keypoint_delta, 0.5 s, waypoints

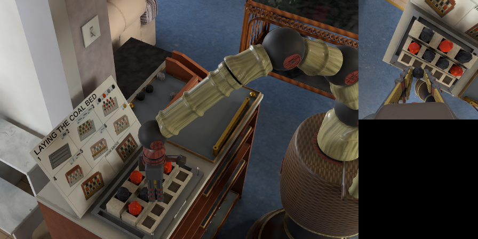R -61 1228 823, 1 100 1, 0 -1 100, 34. Base. Camera 1369, 1 73 68, 100 -1 0

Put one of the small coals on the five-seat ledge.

R472567447498499533499500466 B500500500
